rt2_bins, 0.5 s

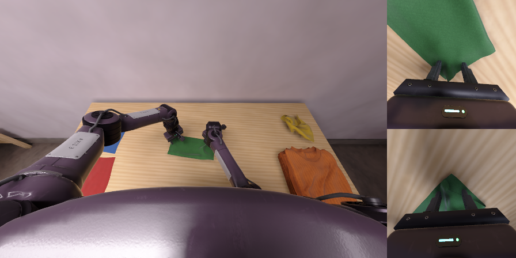R 484 -104 815, 0 0 -100, -79 -62 0, 50. L 517 121 816, 0 0 -100, -61 79 0, 50. Base. Head 0 58. Camera 126 0 1593, 53 0 -85, 0 -100 0

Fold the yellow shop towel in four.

0 127 122 137 128 128 128 139 127 134 137 128 128 128 140 128 128 128 128 128
